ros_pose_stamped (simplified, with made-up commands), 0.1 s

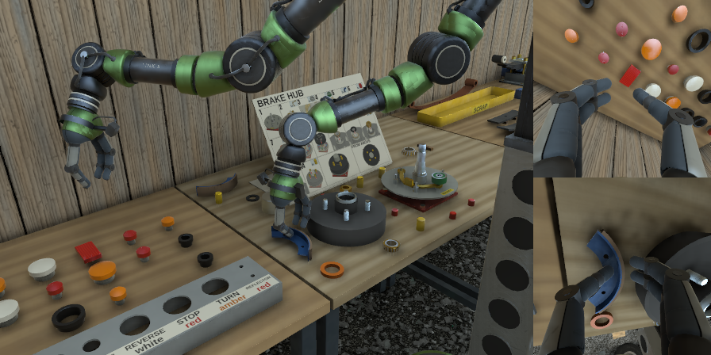R 306 301 39, 5 -22 -97, 22 -95 23, 22, tips 0 -20 146, 12 19 146, -12 19 146. L 541 662 202, 0 0 -100, -47 88 0, 30, tips 0 24 145, 12 -23 147, -12 -23 147. Base. Camera -429 914 618, 73 -54 -43, -61 -79 -5
right_pose: {position: {x: 0.3057, y: 0.3008, z: 0.0391}, orientation: {x: 0.987, y: 0.111, z: 0.014, w: 0.114}}
right_gripper: {position: 0.0217}
right_thumb: {thumb_x: 0.0000, thumb_y: -0.0201, thumb_z: 0.1456}
right_index: {index_x: 0.0115, index_y: 0.0187, index_z: 0.1463}
right_middle: {middle_x: -0.0115, middle_y: 0.0187, middle_z: 0.1464}
left_pose: {position: {x: 0.5413, y: 0.6615, z: 0.2018}, orientation: {x: -0.244, y: 0.970, z: 0.000, w: 0.001}}
left_gripper: {position: 0.0299}
left_thumb: {thumb_x: 0.0000, thumb_y: 0.0241, thumb_z: 0.1451}
left_index: {index_x: 0.0115, index_y: -0.0229, index_z: 0.1466}
left_middle: {middle_x: -0.0115, middle_y: -0.0230, middle_z: 0.1467}
base: {forward: 0.0000, left: 0.0000, turn_left: 0.000}

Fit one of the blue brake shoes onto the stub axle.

right_pose: {position: {x: 0.3059, y: 0.3004, z: 0.0329}, orientation: {x: 0.987, y: 0.111, z: 0.014, w: 0.113}}
right_gripper: {position: 0.0223}
right_thumb: {thumb_x: 0.0000, thumb_y: -0.0204, thumb_z: 0.1451}
right_index: {index_x: 0.0115, index_y: 0.0191, index_z: 0.1464}
right_middle: {middle_x: -0.0115, middle_y: 0.0188, middle_z: 0.1463}
left_pose: {position: {x: 0.5412, y: 0.6614, z: 0.2018}, orientation: {x: -0.244, y: 0.970, z: 0.000, w: 0.000}}
left_gripper: {position: 0.0305}
left_thumb: {thumb_x: 0.0000, thumb_y: 0.0235, thumb_z: 0.1449}
left_index: {index_x: 0.0115, index_y: -0.0232, index_z: 0.1467}
left_middle: {middle_x: -0.0115, middle_y: -0.0234, middle_z: 0.1467}
